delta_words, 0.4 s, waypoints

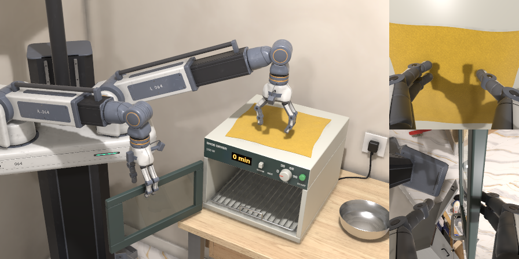R -148 915 1312, 1 100 -1, 63 -1 -78, 70, tips 0 -44 145, 12 43 147, -12 43 147. L 269 773 1460, 1 100 0, -89 0 45, 74, tips 0 47 145, 12 -45 147, -12 -45 147. Camera 1106, 1 48 88, 100 -2 0

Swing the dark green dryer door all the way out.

R left 12 down 1 away 19 cw 6 close 1t500500500m500500500 L left 7 down 13 near 7 cw 2 open 1t500500500i500500500m500500500
